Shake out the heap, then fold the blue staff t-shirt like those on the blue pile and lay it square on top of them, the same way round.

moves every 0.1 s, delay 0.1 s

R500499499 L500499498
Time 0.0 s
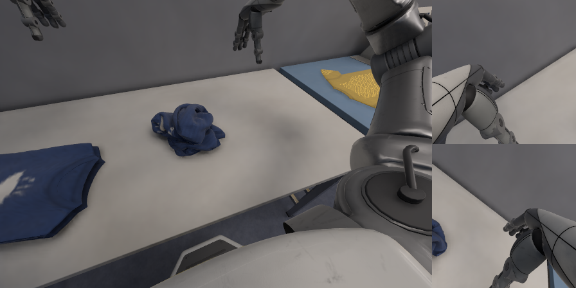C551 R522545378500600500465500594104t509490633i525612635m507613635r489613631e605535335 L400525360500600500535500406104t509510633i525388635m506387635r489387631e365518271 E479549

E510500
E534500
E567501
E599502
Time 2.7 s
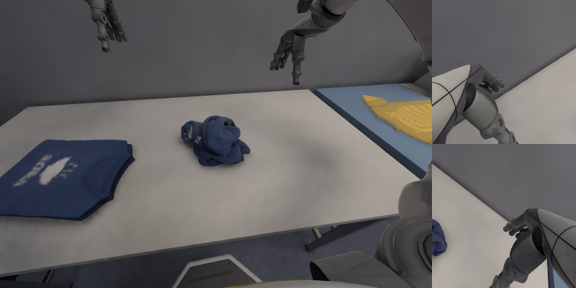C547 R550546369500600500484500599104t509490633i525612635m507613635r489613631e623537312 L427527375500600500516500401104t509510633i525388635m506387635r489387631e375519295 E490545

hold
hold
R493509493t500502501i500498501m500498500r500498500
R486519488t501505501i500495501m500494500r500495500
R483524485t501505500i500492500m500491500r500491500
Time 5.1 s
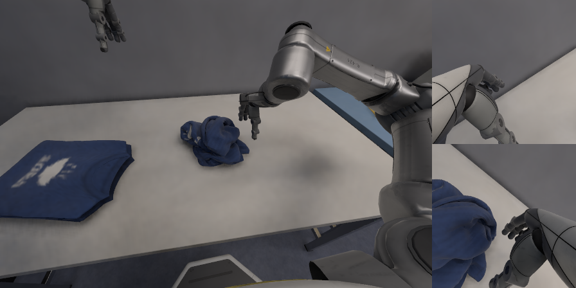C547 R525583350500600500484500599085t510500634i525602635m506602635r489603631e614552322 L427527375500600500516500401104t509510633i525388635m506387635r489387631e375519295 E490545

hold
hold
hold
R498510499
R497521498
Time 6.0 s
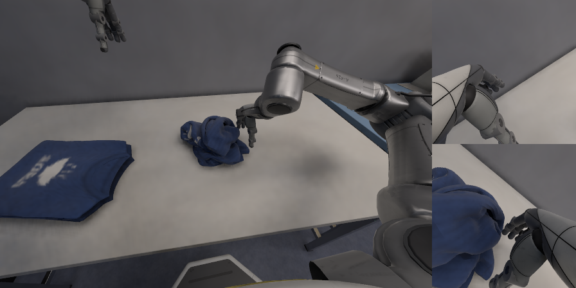C547 R524593350500600500484500599086t510500634i525602635m506602635r489603631e614557322 L427527375500600500516500401104t509510633i525388635m506387635r489387631e375520295 E490545

R498515498e497514500
hold
hold
hold
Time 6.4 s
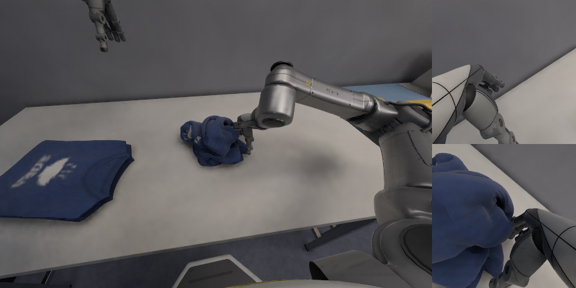C547 R523600349500600500484500599086t510500634i525602635m506602635r489603631e614562322 L427526375500600500516500401104t509510633i525388635m506387635r489387631e375519295 E490545

R500500499
R500502500
R500504500
R500505499
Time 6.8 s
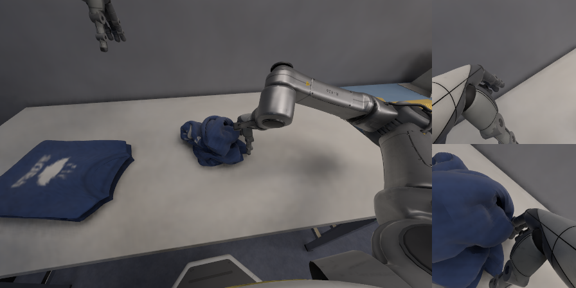C547 R523601349500600500484500599086t510500634i525602635m506602635r489603631e614562321 L427526375500600500516500401104t509510633i525388635m506387635r489387631e375519295 E490545

R500505498
R500504498
R500504499
R500504499
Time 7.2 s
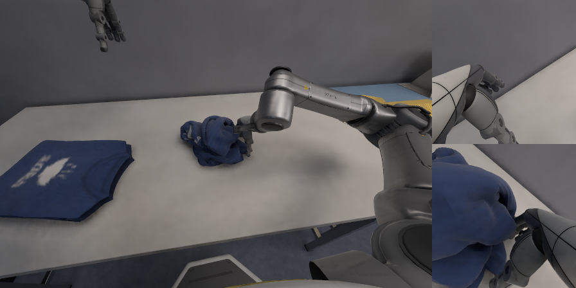C547 R523603349500600500484500599086t510500634i525602635m506602635r489603631e614564321 L427526375500600500516500401104t509510633i525388635m506387635r489387631e375519295 E490545

R500504499
R500504499
R500505499
R499505499
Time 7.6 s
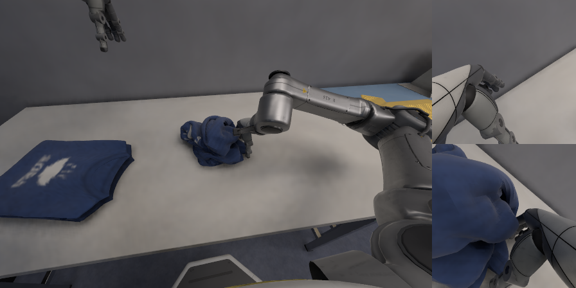C547 R523605349500600500484500599086t510500634i525602635m506602635r489603631e614565321 L427526375500600500516500401104t509510633i525388635m506387635r489387631e375519295 E490545

R499504499
R500506499
R500499499m501501501
hold
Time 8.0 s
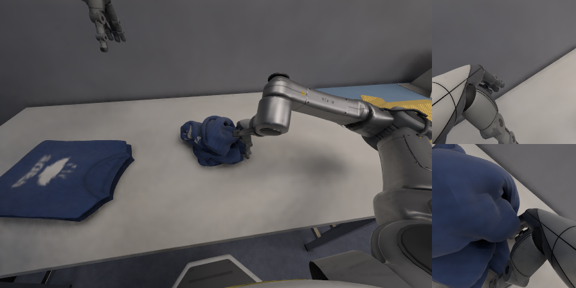C546 R523606350500600501484499599086t510500634i525602635m506602635r489603631e614566321 L427526375500600500516500401104t509510633i525388635m506387635r489387631e375520295 E490545

hold
R500500499500500500500
hold
hold
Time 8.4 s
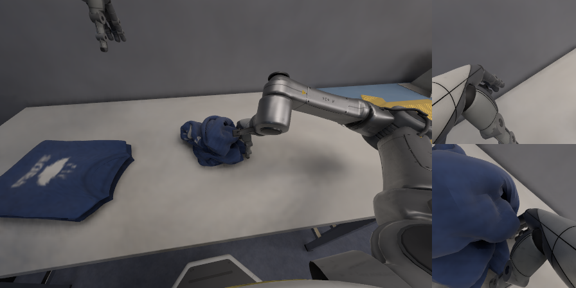C547 R523606349500600501484499599086t510500634i525602635m507602635r489603631e614565321 L427526375500600500516500401104t509510633i525388635m506387635r489387631e375519295 E490545

Rt500502500i500497500m500497500r500497500
Rt501505500i500495500m500495500r500495500
Ri500495500r500495500
Rt501504500i500495500m500495500r500495500
Rt501504500i500495500m500495500r500495500
Rt501505500i500495500m500495500r500495500
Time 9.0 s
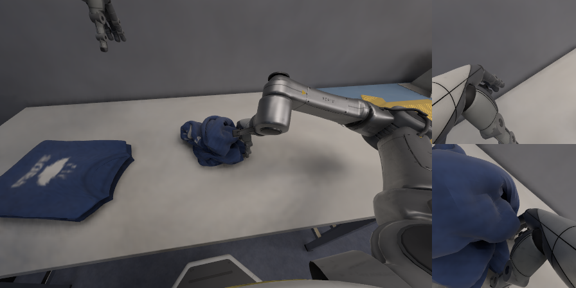C547 R523606350500600501484499599077t511505634i525596635m507599635r489598631e614565321 L427526375500600500516500401104t509510633i525388635m506387635r489387631e375519295 E490545

Ri500495500m500495500r500495500
Rt501505500i500495500m500495500r500495500
Rt501504500i500495500m500495500r500495500
Rt501505500i500495500m500495500r500495500
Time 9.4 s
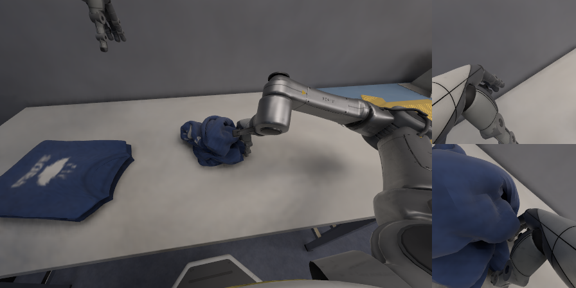C547 R523606349500600500484500599066t512510634i525590635m507594635r489591631e614565321 L427526375500600500516500401104t509510633i525388635m506387635r489387631e375519295 E490545

Rt501505500i500495500m500495500r500495500
Ri500495500m500495500r500495500
Rt501504500i500495500m500495500r500495500
R500501498t501504500i500495500m500495500r500495500
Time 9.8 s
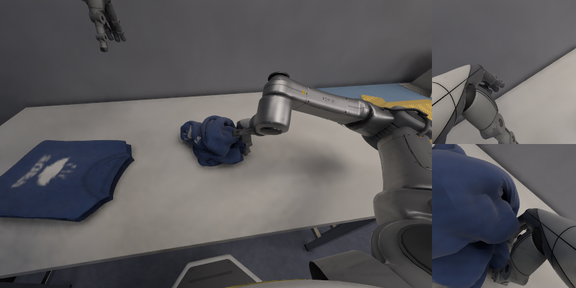C547 R523606349500600500484500599056t513515634i525585635m507588635r489585631e614565321 L427526375500600500516500401104t509510633i525388635m506387635r489387631e375519295 E490545

Rt501504500i500495500m500495500r500495500
R500500499t501504500i500495500m500495500r500495500
Rt501504500i500495500m500496500r500495500
R500501499t501504500i500495500m500496500r500495500
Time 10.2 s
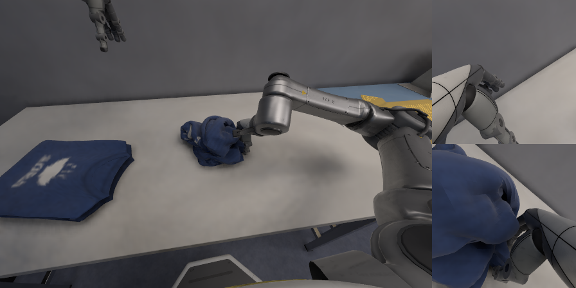C546 R523606349500600500484500599047t513519634i525581636m507582635r489579631e614565321 L427526375500600500516500401104t509510633i525388635m506387635r489387631e375519295 E490545

Rt501504500i500494500m500496500r500495500
Rm500496500r500495500
Rt501504500i500494499m500496500r500495500
Ri500494499m500496500r500495500
